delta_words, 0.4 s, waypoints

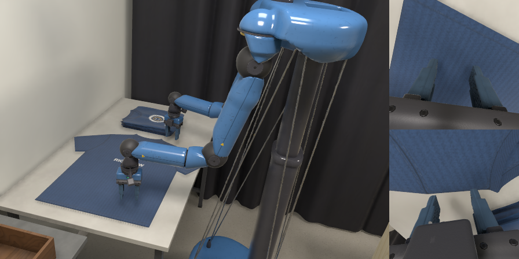R -36 878 1634, 0 100 0, -89 0 46, 50. L -178 872 1077, 0 100 0, -100 0 -3, 50. Base. Camera 945, 5 45 89, 99 -10 0

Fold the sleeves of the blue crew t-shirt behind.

R left 15 down 29 near 13 ccw 15 L left 6 down 36 near 52 cw 14 B500500500
